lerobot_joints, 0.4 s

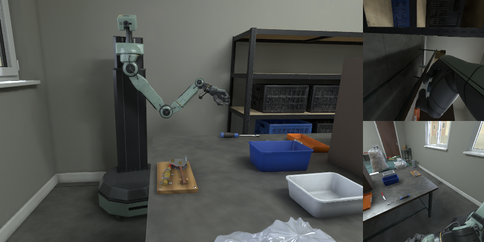R joints -82 33 102 -30 -79 -42, 315 658 126, 80 8 -59, -9 100 3, 7, tips 23 38 128, 24 75 130, 8 53 90, -13 48 79. Torso joints 415. Base. Camera 1776 -130 361, -93 29 -22, 29 96 1
{"j1.pos": -81.9, "j2.pos": 33.2, "j3.pos": 102.1, "j4.pos": -29.8, "j5.pos": -78.7, "j6.pos": -41.6, "grip.pos": 6, "thumb_x.pos": 22.5, "thumb_y.pos": 37.7, "thumb_z.pos": 128.1, "index_x.pos": 24.1, "index_y.pos": 74.7, "index_z.pos": 130.2, "middle_x.pos": 7.8, "middle_y.pos": 52.8, "middle_z.pos": 89.5, "ring_x.pos": -13.2, "ring_y.pos": 48.3, "ring_z.pos": 79.5, "t1.pos": 414.6, "forward.pos": 0.0, "left.pos": 0.0, "turn_left.pos": 0.0}

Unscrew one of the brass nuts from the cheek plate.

{"j1.pos": -81.8, "j2.pos": 33.2, "j3.pos": 102.1, "j4.pos": -29.7, "j5.pos": -78.6, "j6.pos": -41.6, "grip.pos": 6, "thumb_x.pos": 22.4, "thumb_y.pos": 37.7, "thumb_z.pos": 128.1, "index_x.pos": 24.3, "index_y.pos": 74.1, "index_z.pos": 130.9, "middle_x.pos": 7.8, "middle_y.pos": 52.8, "middle_z.pos": 89.6, "ring_x.pos": -13.2, "ring_y.pos": 48.1, "ring_z.pos": 80.0, "t1.pos": 414.6, "forward.pos": 0.0, "left.pos": 0.0, "turn_left.pos": -11.5}
